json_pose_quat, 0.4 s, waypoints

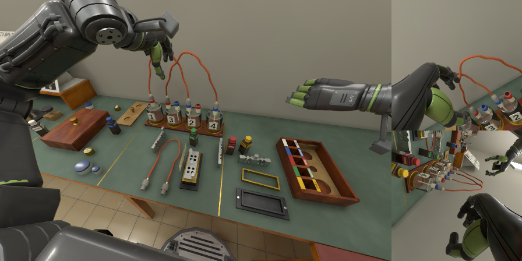R 530 -221 286, 88 20 -44, -20 98 3, 17, tips 17 24 106, 17 70 108, 7 43 74, -10 40 66, -22 39 59. L 502 204 364, 43 0 -90, -90 -1 -43, 57, tips 15 -9 125, 23 -86 126, 6 -76 124, -10 -41 66, -22 -39 60. Base. Head 13 45. Camera 101 17 510, 69 15 -71, 22 -98 0
{"right": {"position": [0.530, -0.221, 0.286], "rotation": [0.525, -0.080, 0.845, 0.066], "gripper": 0.017, "thumb": [0.017, 0.024, 0.106], "index": [0.017, 0.070, 0.108], "middle": [0.007, 0.043, 0.074], "ring": [-0.010, 0.040, 0.066], "little": [-0.022, 0.039, 0.059]}, "left": {"position": [0.502, 0.204, 0.364], "rotation": [0.154, -0.695, 0.685, -0.154], "gripper": 0.057, "thumb": [0.015, -0.009, 0.125], "index": [0.023, -0.086, 0.126], "middle": [0.006, -0.076, 0.124], "ring": [-0.010, -0.041, 0.066], "little": [-0.022, -0.039, 0.060]}, "base": [0.000, 0.000, 0.000], "head": [0.219, 0.785]}

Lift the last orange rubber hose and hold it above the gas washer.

{"right": {"position": [0.530, -0.221, 0.285], "gripper": 0.018, "index": [0.017, 0.069, 0.108], "middle": [0.007, 0.044, 0.074], "ring": [-0.010, 0.041, 0.066], "little": [-0.021, 0.039, 0.059]}, "left": {"gripper": 0.072, "thumb": [0.015, 0.012, 0.123], "index": [0.015, -0.106, 0.124], "middle": [0.006, -0.043, 0.075], "little": [-0.021, -0.039, 0.060]}, "head": [0.216, 0.785]}
